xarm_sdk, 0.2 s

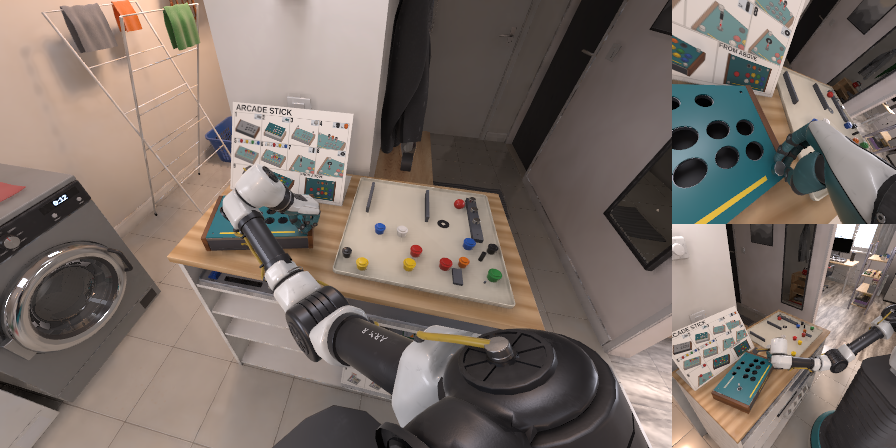R 559 -331 74, 0 0 -100, 0 -100 0, 0, tips 1 44 120, 24 55 125, 6 55 124, -10 43 56, -22 42 51. Base. Head -38 42. Camera 68 -56 611, 57 -45 -69, -61 -79 1
arm.set_servo_cartesian([558.7, -331.3, 73.9, -180.0, 0.3, -0.1])
arm.set_gripper_position(0)
arm.move_thumb(0.7, 44.0, 119.9)
arm.move_index(23.8, 55.4, 124.7)
arm.move_middle(5.9, 55.1, 124.0)
arm.move_ring(-10.0, 42.8, 56.5)
arm.move_little(-21.7, 41.7, 51.3)
base.move(0.0, 0.0, 0.0)
head.move(-37.9, 42.0)

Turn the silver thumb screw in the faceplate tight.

arm.set_servo_cartesian([563.2, -328.0, 75.3, -179.8, -0.1, -0.2])
arm.set_gripper_position(148)
arm.move_thumb(11.7, 30.0, 123.9)
arm.move_index(24.8, 64.5, 125.7)
arm.move_middle(5.9, 65.1, 125.0)
arm.move_ring(-10.0, 40.8, 65.5)
arm.move_little(-20.7, 39.7, 58.3)
